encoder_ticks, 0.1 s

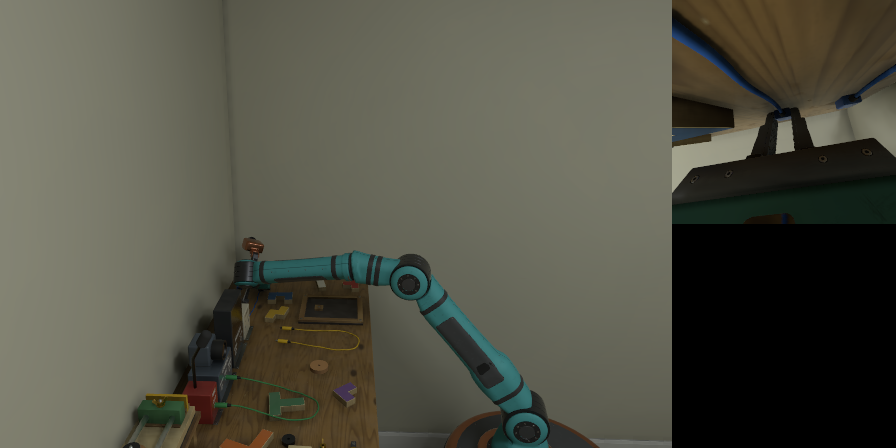R joints 14 36 64 -54 78 94, 955 -399 895, -9 -79 -61, 99 -11 0, 20. Camera 694 1312 1731, -1 -95 -32, -100 1 2
2203,2463,2774,1436,2935,3119,20

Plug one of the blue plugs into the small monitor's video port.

2204,2462,2770,1437,2937,3114,0
